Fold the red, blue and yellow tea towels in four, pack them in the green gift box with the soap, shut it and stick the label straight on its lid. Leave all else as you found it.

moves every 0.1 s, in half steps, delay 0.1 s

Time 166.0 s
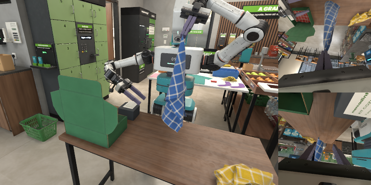C522 R508597460578553466540500592071e442564557 L549502429454567441588526461002e640495445

hold
hold
hold
hold
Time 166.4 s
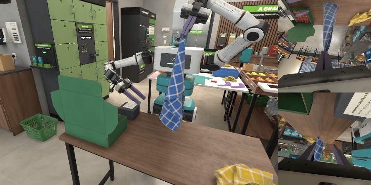C522 R508597460578553466540500592071e442564557 L549502429454567441588526461002e640495445

hold
hold
hold
hold
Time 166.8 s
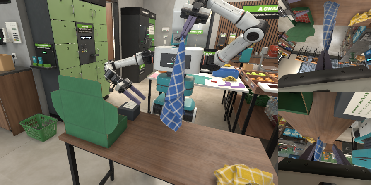C522 R508597460578553466540500592071e442564557 L549502429454567441588526461002e640495445

hold
hold
hold
hold
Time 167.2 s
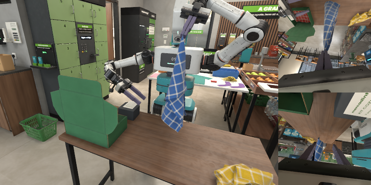C522 R508597460578553466540500592071e442564557 L549502429454567441588526461002e640495445

hold
hold
hold
hold
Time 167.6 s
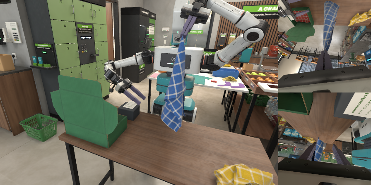C522 R508597460578553466540500592071e442564557 L549502429454567441588526461002e640495445

hold
hold
hold
hold
